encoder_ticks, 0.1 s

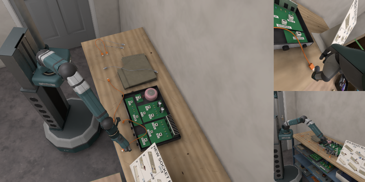R joints 39 60 73 10 -5, 621 -433 49, -3 -4 -100, 82 -57 0, 17, tips 17 25 106, 17 69 108, 6 44 74. Torso joints 649. Base. Camera 759 -894 1410, -6 55 -83, 99 12 0
2487,2727,2883,2163,1996,17,17,25,106,17,69,108,6,44,74,649,0,0,2048

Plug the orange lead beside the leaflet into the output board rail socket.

2487,2756,2874,2142,2010,17,17,25,106,17,69,108,6,44,74,649,0,0,2048
